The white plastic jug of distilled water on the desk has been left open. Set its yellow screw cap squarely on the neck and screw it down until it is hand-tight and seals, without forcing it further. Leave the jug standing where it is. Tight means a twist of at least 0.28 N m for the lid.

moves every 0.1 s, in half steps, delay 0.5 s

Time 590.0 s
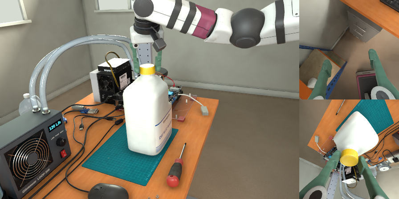C525 R493552415499595531400500496046e549517379 L537561204460590483453495588100e610542210

R500502500500500500518
hold
hold
R501500502
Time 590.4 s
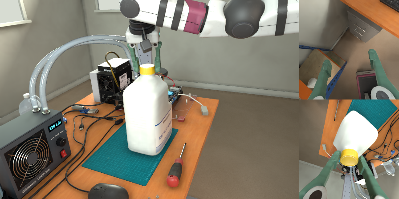C525 R494552415505595531401500515046e546513375 L537561204460590483453495588100e610542210

hold
hold
R500500500
hold
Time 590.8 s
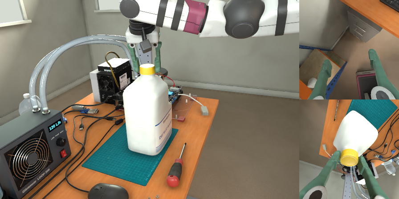C525 R494552415505595531401500515046e546513375 L537561204460590483453495588100e610542210

hold
R500498500
R500498500500496500500
R500498500500480500500
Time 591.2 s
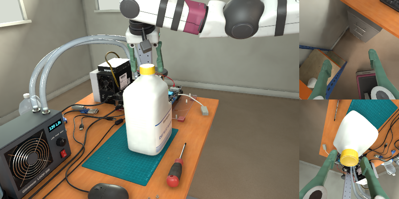C525 R494552415505595531401500515064e546513375 L537561204460590483453495588100e610542210

R500500500500460500500
R501502502500436500500
R501502502498418501500
R500502500497410499500
R499500498499408498500
R499500498500410500500
